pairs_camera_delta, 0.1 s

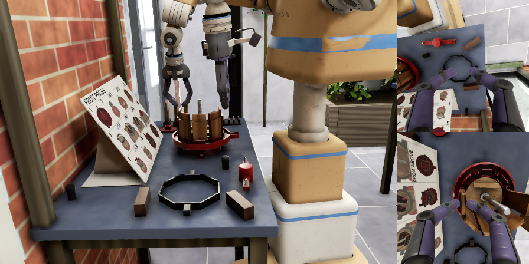R -67 -102 1136, 7 86 51, 100 -4 -7, 11, tips 0 -14 146, 0 14 147. L 61 -74 721, 14 91 38, -14 40 -90, 22, tips 0 19 146, 0 -19 146. Base. Camera 441, -5 -95 -32

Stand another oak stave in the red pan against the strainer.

R: position x=+1 y=-34 z=+46 rotation rx=+0.1 ry=+0.1 rz=-0.1 grip=+9 thumb thumb_x=+0 thumb_y=-4 thumb_z=+0 index index_x=+0 index_y=+4 index_z=+0 | L: position x=+0 y=+0 z=+0 rotation rx=-0.1 ry=+0.0 rz=+0.1 grip=+1 index index_x=+0 index_y=-1 index_z=+0 | base forward=+0 left=+0 turn_left=+0.0
